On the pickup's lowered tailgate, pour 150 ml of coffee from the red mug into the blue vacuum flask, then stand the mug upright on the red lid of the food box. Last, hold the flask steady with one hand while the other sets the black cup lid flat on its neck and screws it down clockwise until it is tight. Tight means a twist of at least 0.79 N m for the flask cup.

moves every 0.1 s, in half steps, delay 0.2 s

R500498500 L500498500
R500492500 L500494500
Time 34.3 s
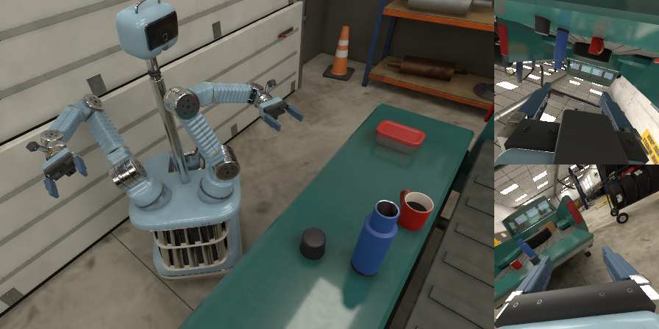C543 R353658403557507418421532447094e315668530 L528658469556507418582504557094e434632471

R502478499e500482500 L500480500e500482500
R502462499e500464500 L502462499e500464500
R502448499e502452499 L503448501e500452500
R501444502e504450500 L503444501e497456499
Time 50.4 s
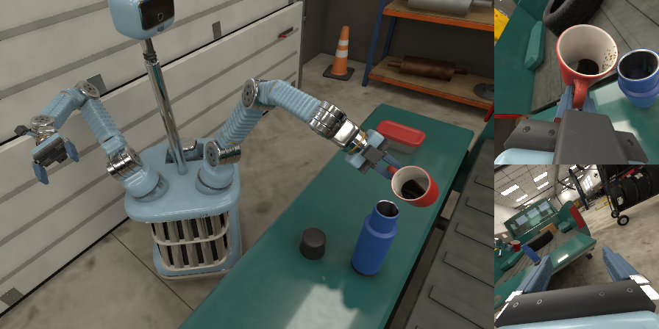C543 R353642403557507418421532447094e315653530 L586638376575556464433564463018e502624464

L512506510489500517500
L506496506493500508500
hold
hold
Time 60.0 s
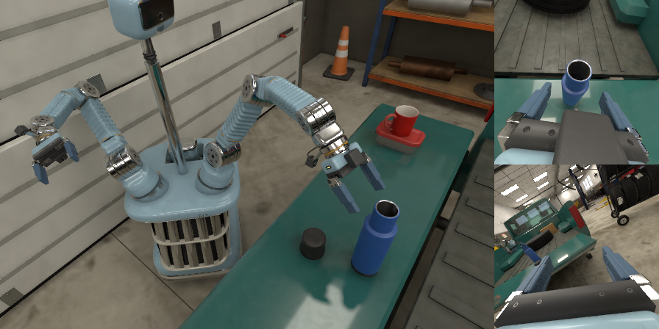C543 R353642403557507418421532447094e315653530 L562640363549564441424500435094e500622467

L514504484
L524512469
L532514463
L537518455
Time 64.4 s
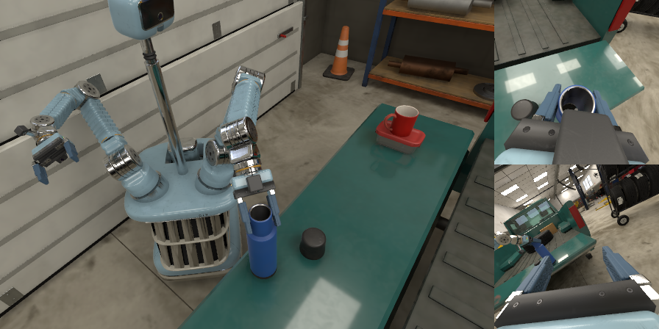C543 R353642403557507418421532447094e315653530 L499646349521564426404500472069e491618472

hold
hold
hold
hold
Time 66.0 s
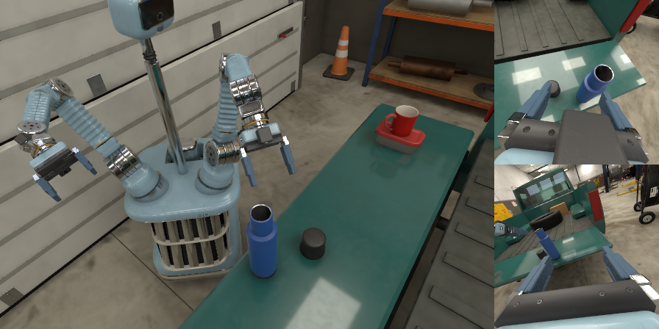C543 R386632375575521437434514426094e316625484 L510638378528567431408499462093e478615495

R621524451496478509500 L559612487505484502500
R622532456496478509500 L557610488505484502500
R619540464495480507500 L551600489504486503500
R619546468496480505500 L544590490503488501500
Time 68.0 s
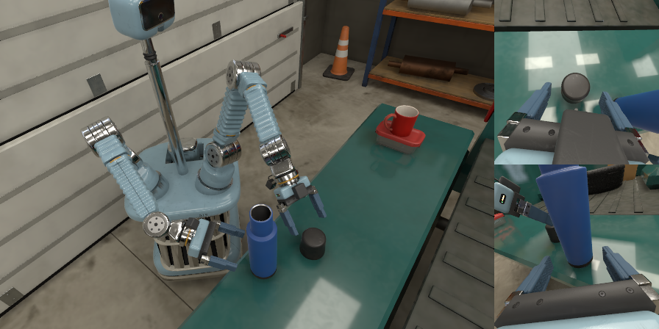C543 R482683358594531483482500402094e383630424 L531678373538572442416500445093e487616482

hold
hold
hold
R496492502 L496496502
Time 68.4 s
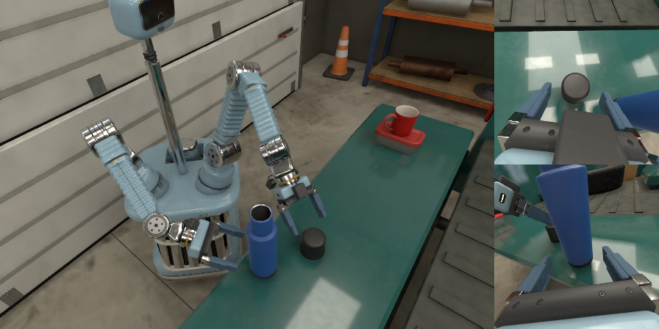C543 R482683358594531483482500402094e383630424 L531678373538572442416500445093e487616482

hold
hold
L498496501
hold
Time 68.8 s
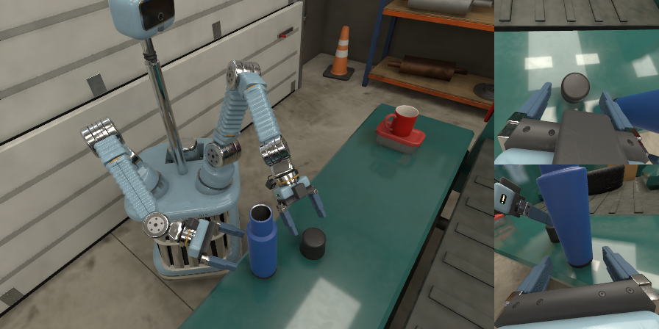C543 R482683358594531483482500402094e382629425 L531678373538572442416500445093e487616482

hold
R507500501 L501504497
R520504499 L504512491
R537510494 L509526486
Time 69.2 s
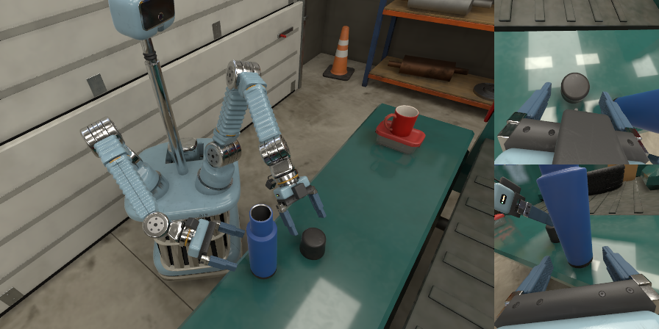C543 R482683358594531483482500402094e383630424 L531678373538572442416500445093e487616482

R552512491 L513532482
R556510491 L514540479
R554506492 L513538477
R552500491 L511540478
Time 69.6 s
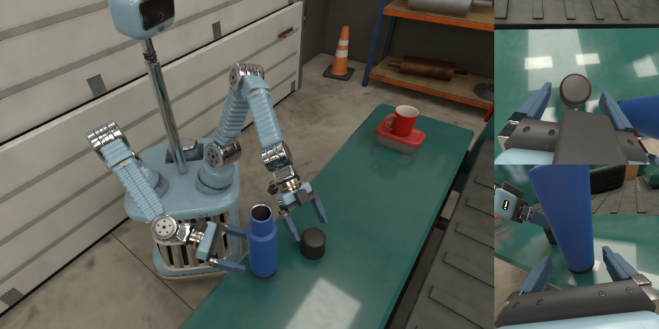C543 R491685356594531483482500402094e389634422 L533685370538572442416500445093e492618477

R548498493 L512538480
R537496494 L509528484499500498500
R528496497 L508518489
L503506494
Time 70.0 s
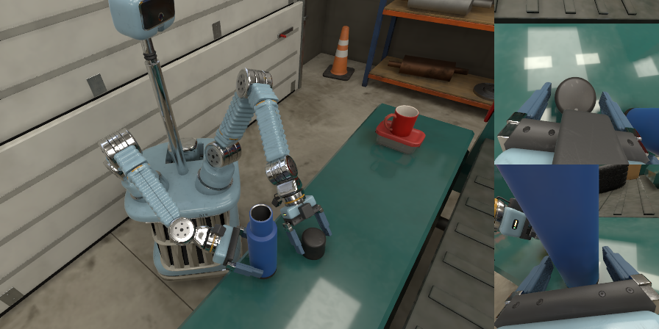C543 R501687354594531483482500402094e396639420 L536693365538572442416500445093e497620471

R504496500
hold
R498496501500500500460 L497496504500500500460
R496496502500500500460 L499496503500500500460
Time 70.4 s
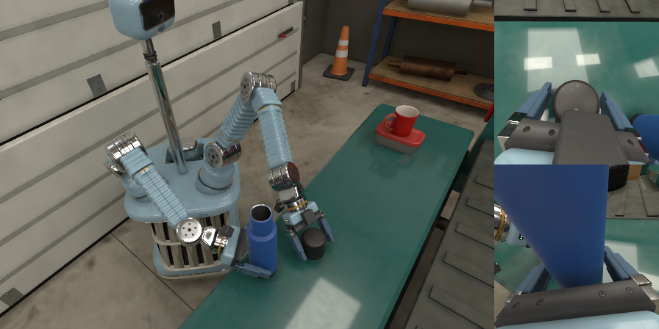C543 R504686354594531483482500402094e398641420 L537695364538572442416500445093e498621470

R496496502500500500460 L498496501500500500460
R498496501500500500490 L498496501500500500460
R498496501500500500490 L498494501500500500490
R498496501500502500490 L498482501500500500490
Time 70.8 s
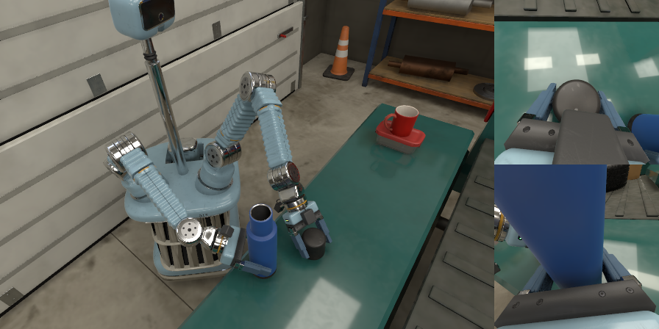C543 R504686354594531483482500402079e398641420 L537695364538572442416500445076e498621470

L498466501500500500490
L496438502500498500500
L493416504500492500500
L486392503500482500500
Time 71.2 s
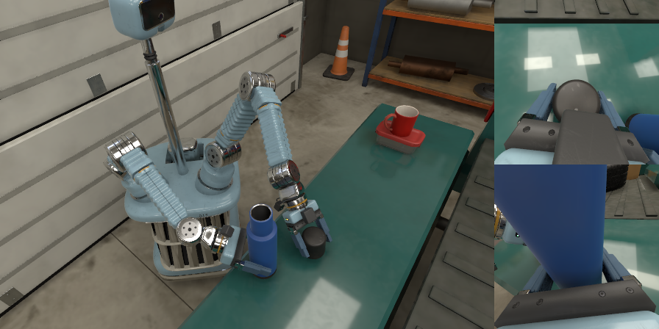C543 R504686354593531482481500402079e398640420 L537692364538572442416500445076e497620472

L478382505502474499500
L473376505502470499500
L473376505500468500500
L475378504500466500500
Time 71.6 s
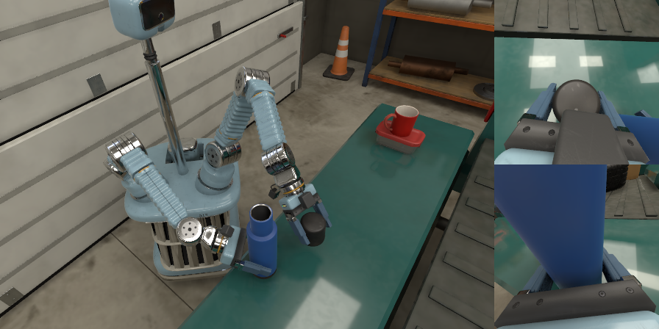C543 R504686354593531482481500402079e398640420 L534671365545572448424500435076e493618474

L472378506500466500500
L463382506502466499500
L451388506501466497500e509520427
L441406500498468496500
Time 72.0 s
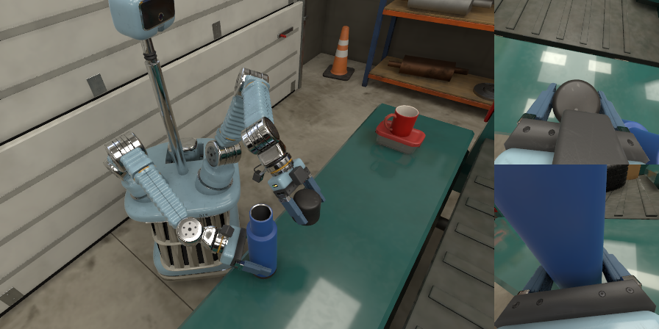C543 R504686354593531482481500402079e398640420 L528647366555573459440500420076e494620467

L436424491498468496500
L435454476498472496500
L436482461501476497500
L442498454501478497500
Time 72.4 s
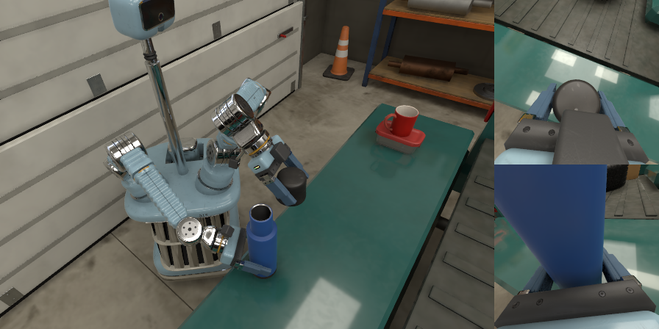C543 R504686354593531482481500402079e398640420 L517630365562573472459500409076e491624449

L442502454499480498500
L451500463498484496500
L465498473499488498500
R499496503 L482498487
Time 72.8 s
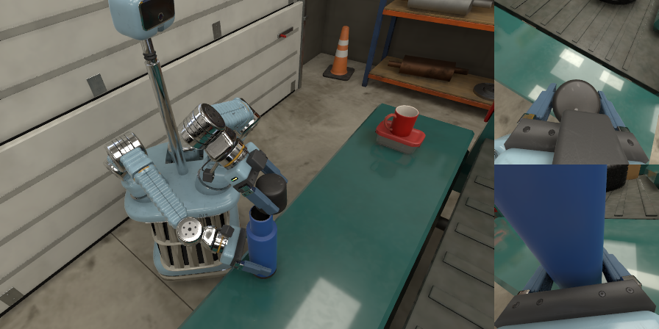C543 R504686354593531482481500402079e398640420 L506629356566573481472500404076e480630432

L491498496
hold
L498496501
hold
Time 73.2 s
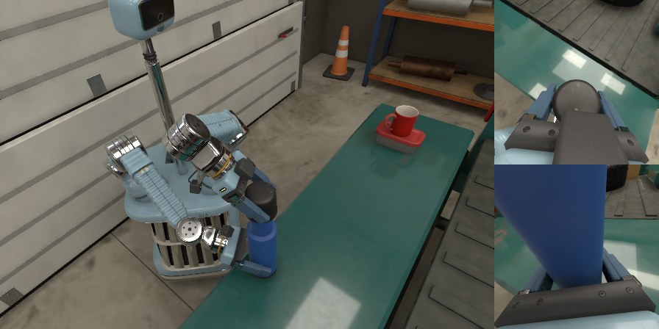C543 R504686354593531482481500402079e398640420 L502630353567572483476500403076e476632428

hold
L496504502499500498500
L496512505e510490515
L496518505e512488518
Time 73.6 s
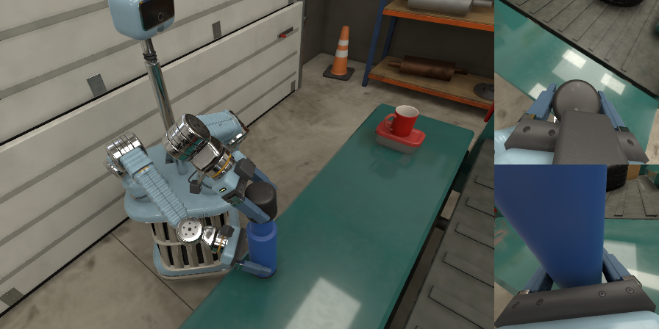C543 R504686354593531482481500402079e398640420 L502630353567572483476500403076e476632428

L496520505e511490517
L496530502
L499538503
L499542503
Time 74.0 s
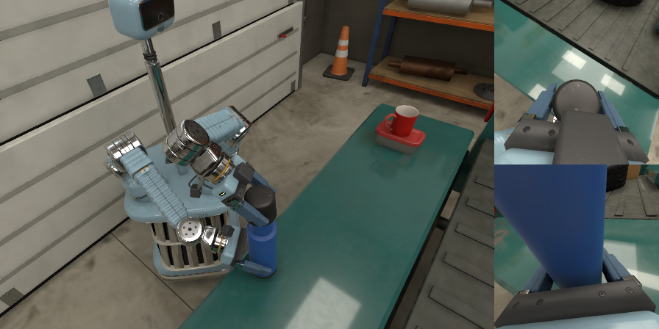C543 R504686354593531482481500402079e398640420 L502633353568571483476500403076e478630432

L497538504
L496528502
L498516501
L498504501500506500500
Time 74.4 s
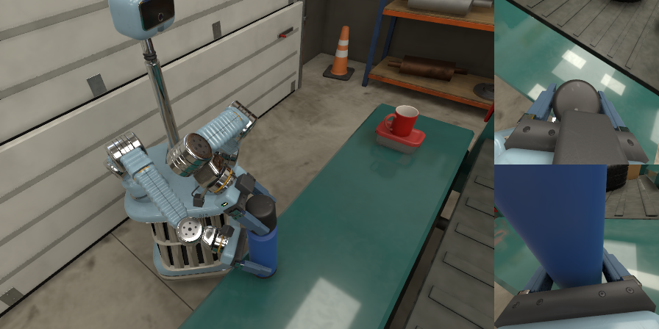C543 R504686354593531482481500402079e398640420 L502643354568571483476500403076e483628436

L497500499500516500500
L496496497500532500500
L494496494500546500500
L492496493500562500500
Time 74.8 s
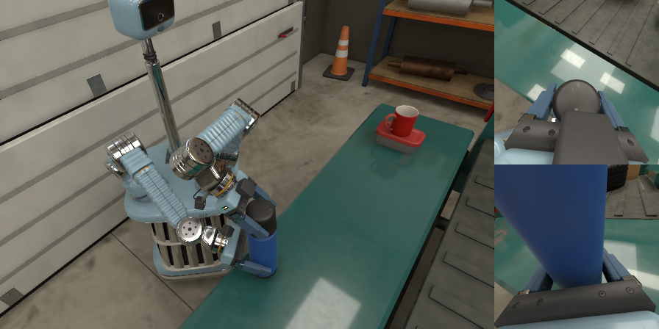C543 R504686354593531482481500402079e398640420 L502645353566572478469500405076e486626440

L489496492500570500500
L487496493500576500500
L487496493500576500500
L486498496500576500500
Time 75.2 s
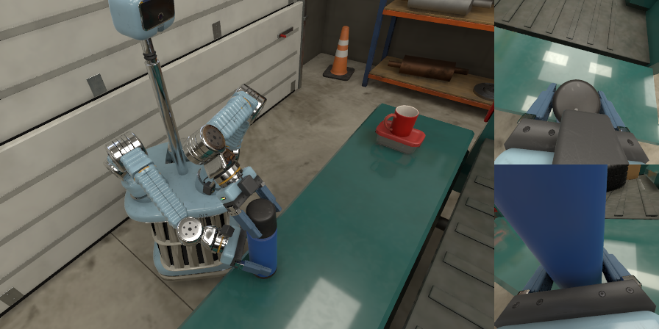C543 R504686354593531482481500402079e398640420 L501645352554572456437500422076e490622452

L485498497500576500500
L486498499500576500500
R498496501 L486498499500576500500
L487498500500576500500
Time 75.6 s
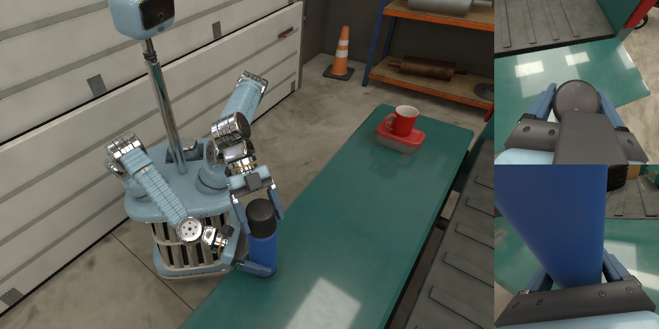C543 R504686354593531482481500402079e398640420 L499645350520572433404500471076e493619468

L485498501500576500500
L486498503500576500500e542524469
L485498506500578500500e553536451
L488498507498578501500
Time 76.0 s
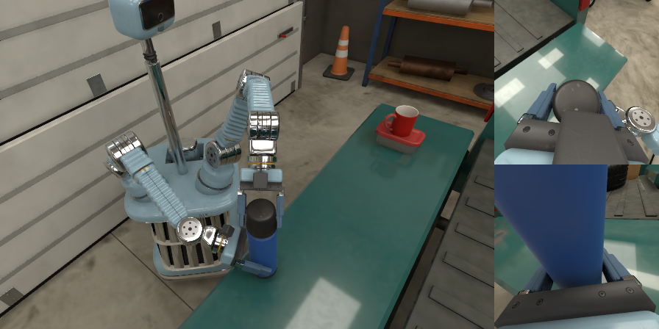C543 R504686354593531482481500402079e398640420 L496645350484572432403500522076e497621467

L487496509498576501500
L489496508500570500500
L490496507500560500500
L492496506500542500500
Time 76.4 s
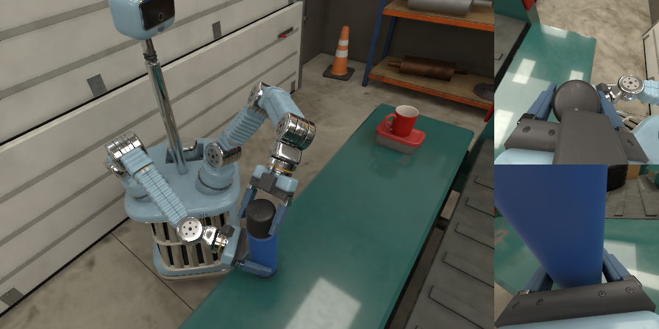C543 R504686354593531482481500402079e398640420 L494645351452572449427500568076e507631453

L494496506498526501500
L496496505499514498500
hold
hold
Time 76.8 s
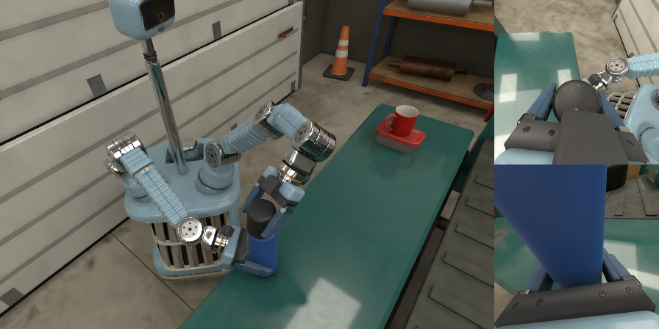C543 R504686354593531482481500402079e398640420 L493645352440571463447500585076e509637443

hold
hold
L499496503500500500518
hold
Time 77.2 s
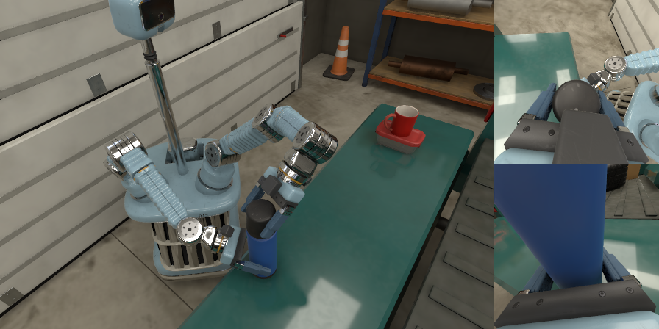C543 R504686354593531482481500402079e398640420 L493645352440572464448500586076e508637443

hold
hold
L498498501499498498500
L498498501499492498500
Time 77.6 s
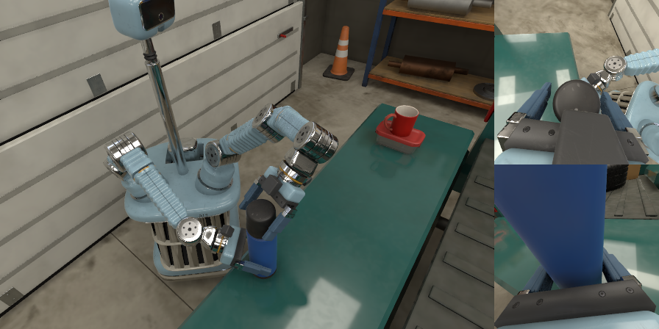C543 R504686354593531482481500402079e398640420 L493645352440572464448499586094e509637443

L500496500500482500500
L501496497500466500500
L503496496500450500500
L504496495499432498500
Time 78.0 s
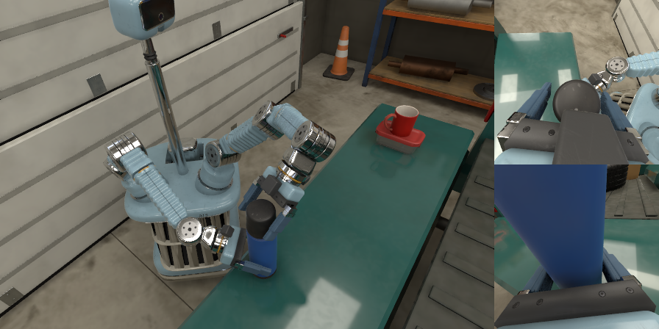C543 R504686354593531482481500402079e398640420 L493645352442572461444500583094e509635446

L509496495500418500500
L512496496500410500500
L512496498499408498500
L513496500499406498500
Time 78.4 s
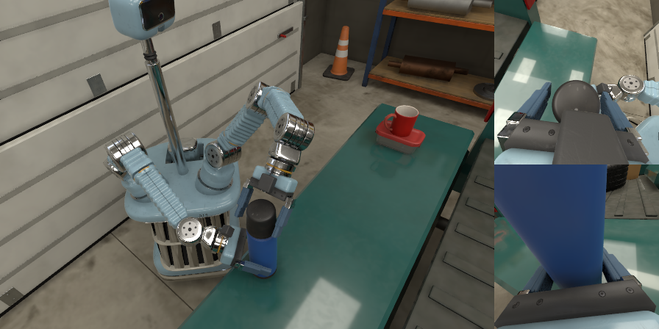C543 R504686354593531482481500402079e398640420 L495645350469572438410499544094e499622465

L513494502499408498500
L514494504499408498500
L512494505499406498500
L513494507497406499500
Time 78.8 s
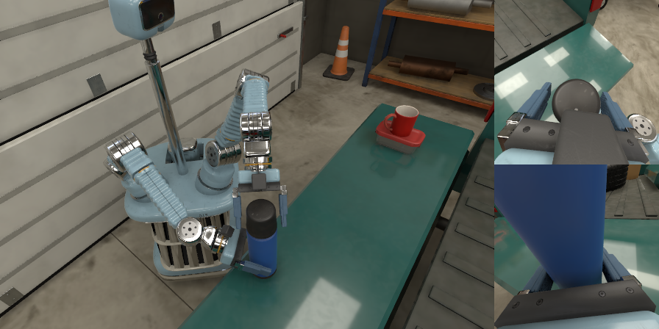C543 R504686354593531482481500402079e398640420 L498645350512572432402500483094e493619468

L509494509499408498500
L508494511499408498500e483530391
L507496512501410497500
L505496513499420498500
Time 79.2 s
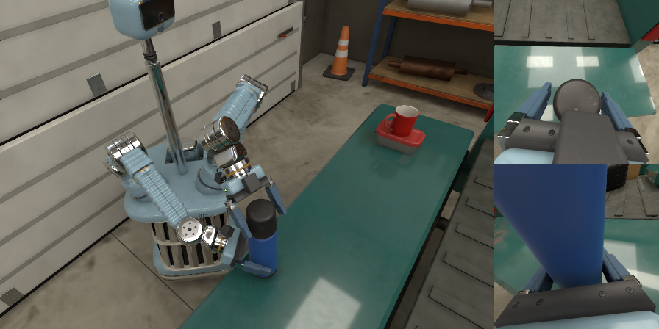C543 R504686354593531482481500402079e398640420 L501645351546572448426499433094e491621458

L501496511501432497500
L500496509501452497500
L497498506501470497460
L497496506499486498460
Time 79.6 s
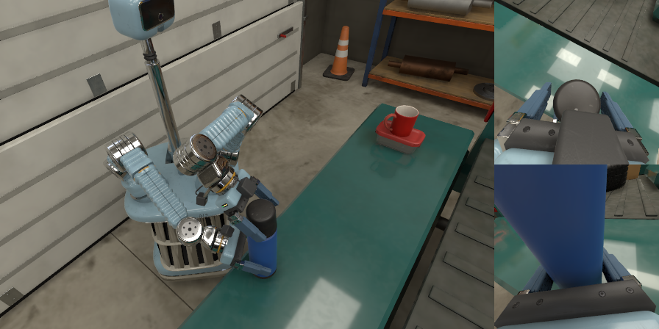C543 R504686354593531482481500402079e398640420 L502645354567572483475500403094e483629435

L497496504499494498460
L498496501500498500460
L498496501500500500490
L498496501500506500490
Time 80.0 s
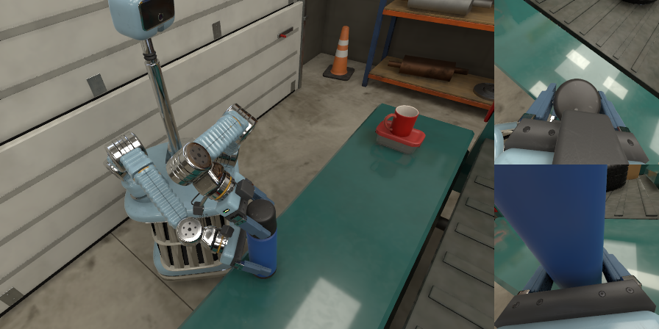C543 R504686354593531482481500402079e398640420 L502645354569572489484500401076e482630433

L497496499500514500490
L496496497500528500500
L495496496500542500500
L494498494500558500500
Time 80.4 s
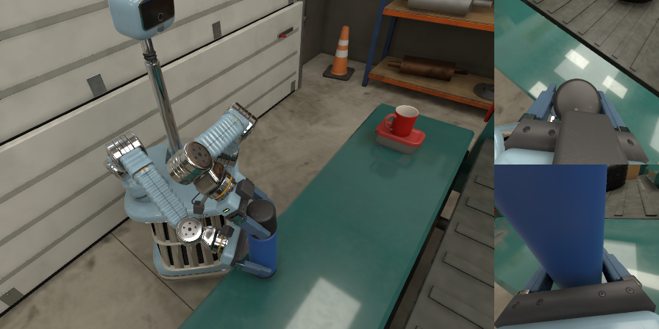C543 R504686354593531482481500402079e398640420 L502645354568572485479500402076e484628436

L494498492500566500500
L491498491500570500500
L489498492500572500500
L487498493500572500500
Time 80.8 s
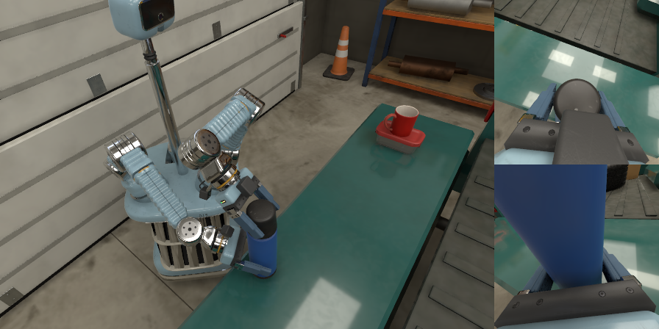C543 R504686354593531482481500402079e398641420 L501645352557571459442500419076e490622453

L488498495500572500500
L486500496502572499500
L486500496502572499500
L486500499502572499500
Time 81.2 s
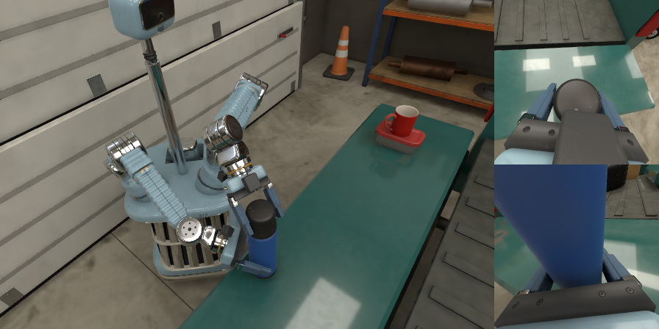C543 R504686354593531482481500402079e398641420 L499645351530571437410500457076e492619467

L487500500500572500500
L487498500500570500500
L485498501500572500500e537520476
L486498503500572500500
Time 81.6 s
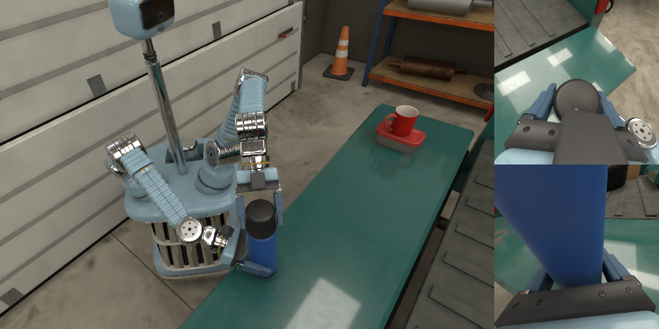C543 R504686354593531482481500402079e398641420 L497645350501572430400500498076e493619470

L488498507500574500500
L488498507500574500500
L488498507500570500500
L489500508500564500500
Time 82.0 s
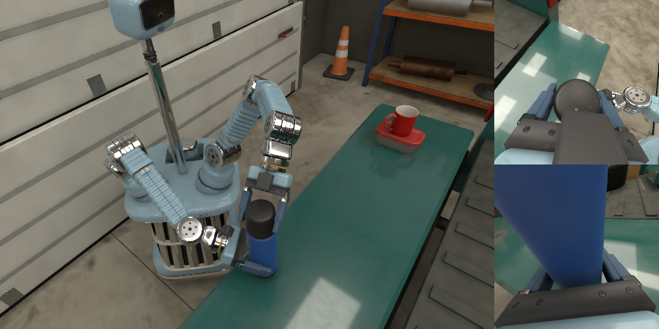C543 R504686354593531482481500402079e398640420 L495645351468572438411500546076e501624463

L490500507500554500500
L492498506500540500500
L496498505500524500500
L495498503499512498500
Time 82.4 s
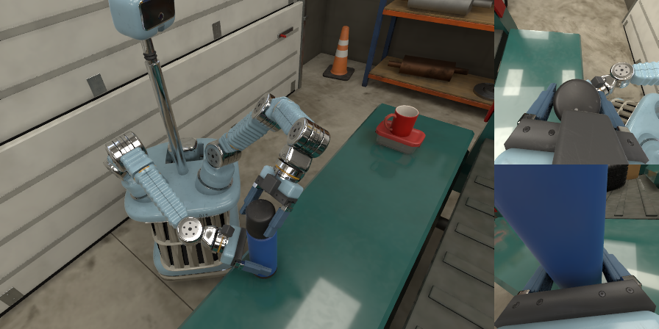C543 R504686354593531482481500402079e398640420 L494645352443571459442500581076e509636446

hold
hold
R498496501498498501500
hold
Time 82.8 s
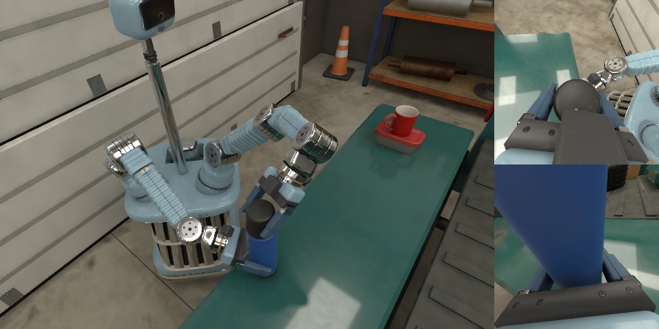C543 R504686354593531482481500402079e398640420 L493645352440571464448500586076e509637444

hold
hold
L498498501500500500518
hold
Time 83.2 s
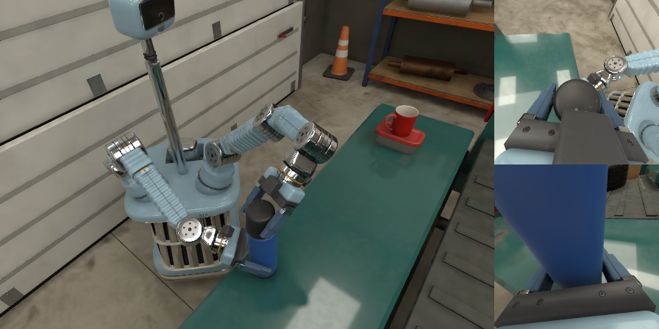C543 R504686354593531482481500402079e398640420 L493645352440571464448500585076e509637444

hold
hold
L497496504499496498500
L498496501499490498500
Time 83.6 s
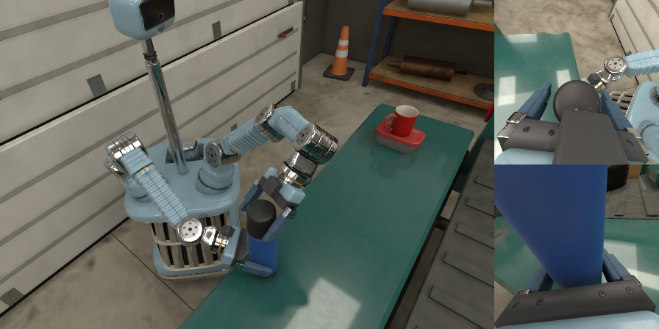C543 R504686354593532483482500402079e398641420 L493645352440571464448500585094e509637443

L500496500500476500500
L503498496500460500500
L505496497500444500500
L507496496500428500500
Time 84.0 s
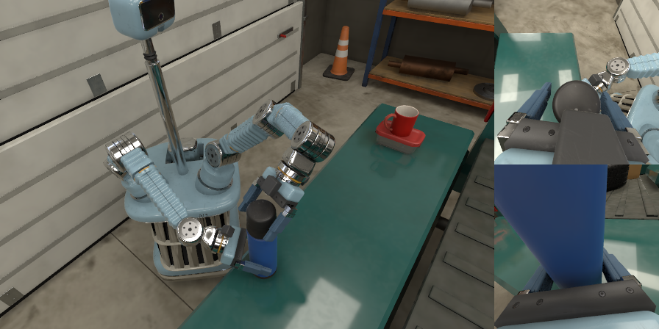C543 R504686354593532483482500402079e398641420 L493645352443571459442500581094e509635447

L509494495500418500500
L512496496499412498500
L512496498499412498500
L512496501500410500500
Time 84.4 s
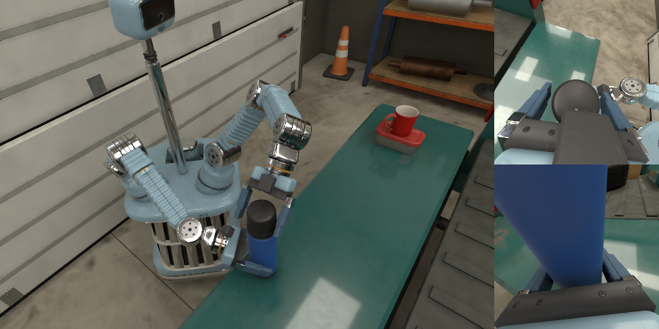C543 R504686354593531483482500402079e398641420 L495646351467572439412499547094e501624463

L513494502500412500500
L512494505499410498500
L512494505499410498500
L510494506499410498500
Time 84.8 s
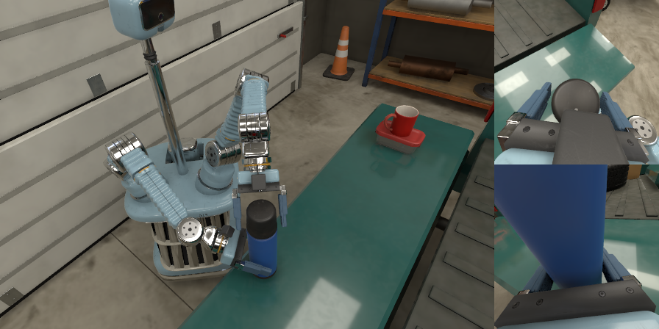C543 R504686354593531483482500402079e398641420 L498646350513572432402500481094e493619468

L511494508499410498500
L510494510499412498500
L506494511499418498500e475534393
L504496512501428497500e471534402
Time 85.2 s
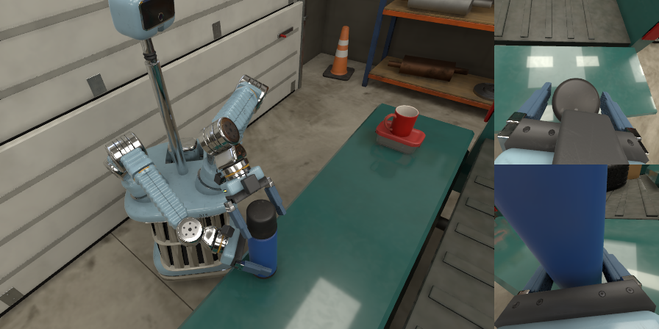C543 R504686354593532483482500402079e398641420 L501646352550572452430500428094e491622453

L501498511501446497500e471530425
L499496507501464497500e476520450
L498496505499480498460
L497496504500490500460
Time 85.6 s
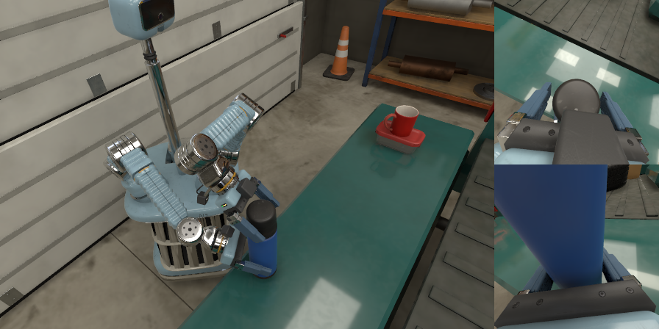C543 R504686354593531483482500402079e398641420 L502645353566572477468500405094e486628439

L497496504500496500460
L498496501500500500460
R497496504 L498496501499502498490
L498496501500500500490
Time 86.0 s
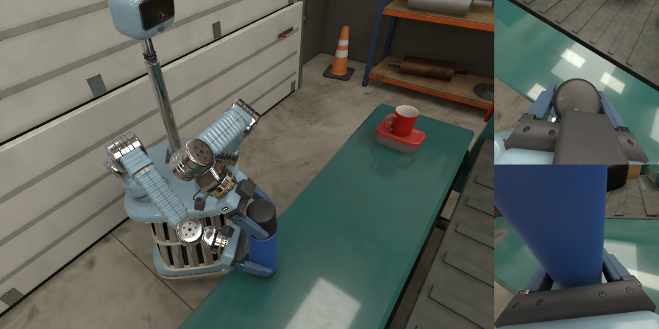C543 R504686353593531483482500402079e398641420 L502645354567572482474500403075e485628437

L498496501500500500490
hold
hold
hold
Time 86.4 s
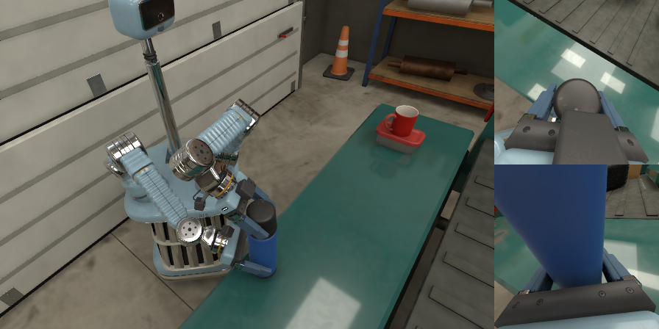C543 R504686354593531483482500402079e398640420 L502645354567572482474500404075e485628437

hold
L497496499499506498500
L497496499499516498500
L496496497499532498500
